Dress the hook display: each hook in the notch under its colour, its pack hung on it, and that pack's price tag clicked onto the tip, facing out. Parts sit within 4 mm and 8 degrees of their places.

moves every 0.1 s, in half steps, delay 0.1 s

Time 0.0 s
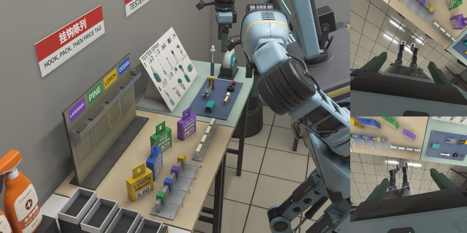C533 R540645582501600500499500600110e589603640 L555646508500600500499500600110e558605432

hold
L500500488
L501500470
L500500456
L500500452
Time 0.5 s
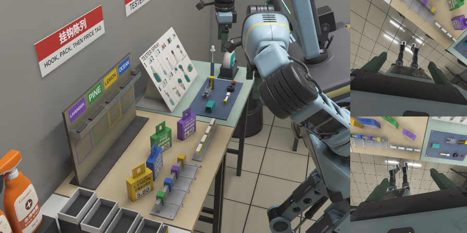C533 R540645582501600500499500600110e589603640 L555646504500600500499500600110e558606430

L501500466
hold
L500500500
hold
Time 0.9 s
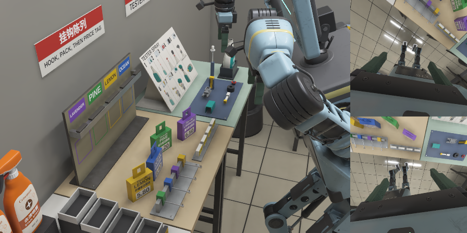C533 R540645582501600500499500600110e589603640 L555647498500600500499500600110e560609423

hold
B500498498
B498494492
B497487483
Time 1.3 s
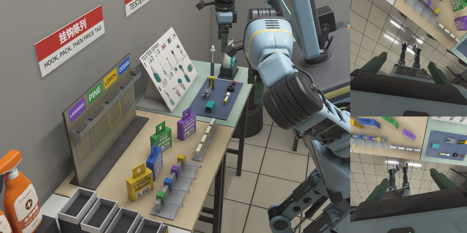C533 R540645583501600501500499600110e589603640 L555647498500600500500500600110e560609424

B495481475
B494475468
B492471462
B491468458
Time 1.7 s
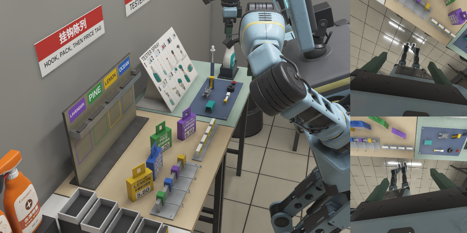C533 R548645599501600500508500600110e599603650 L555647514500600500508500600110e555609436

B491467456
B491467456
B491468457
L500500498 B492470460
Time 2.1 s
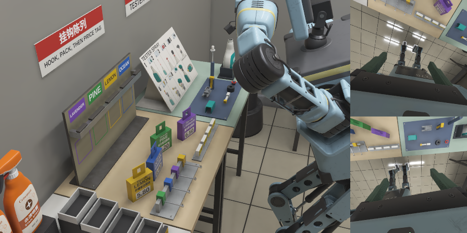C533 R565645627501600500523500597110e627603671 L560647542500600500523500597110e547609468

B493473464
B494477470
B495482477
B497488485
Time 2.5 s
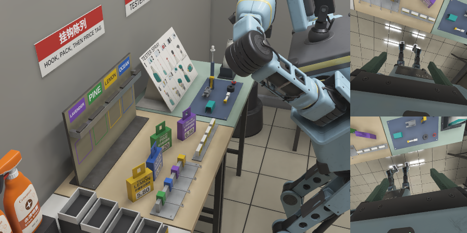C533 R578645642500600500532500595110e641603679 L565647557500600500531500595110e546609483

B499495493
hold
hold
hold
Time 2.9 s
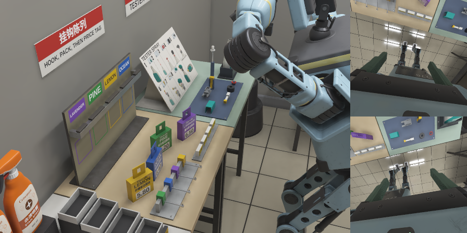C533 R580645645501600500533500594110e646603682 L566647560500600500533500594110e545609489

hold
hold
hold
hold
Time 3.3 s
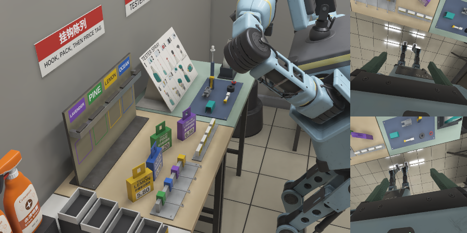C533 R580645645501600500533500594110e646603682 L566647560500600500533500594110e545609488

E501501
E514510
E542529
E573550
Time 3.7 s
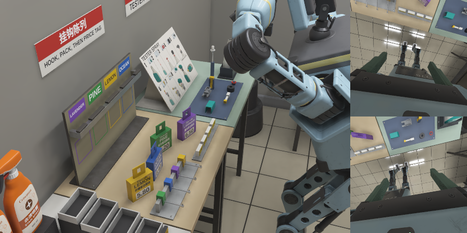C533 R580645645501600500533500594110e646603682 L566647560500600500533500594110e545609488

E593564
E593564
E571549
hold
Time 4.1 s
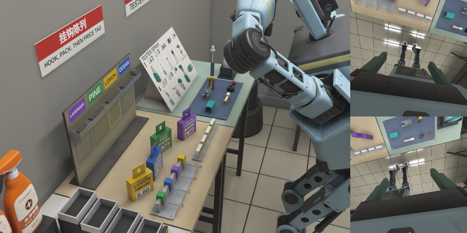C533 R580645645501600500533500594110e646603682 L566647560500600500533500594110e545609488

hold
hold
hold
hold
hold
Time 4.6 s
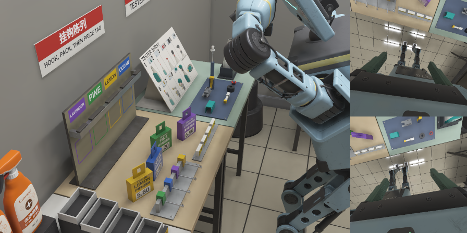C533 R580645645501600500533500594110e646603682 L566647560500600500533500594110e545609488

hold
L494500485
L488500466
L479500439
L471500418e507528420
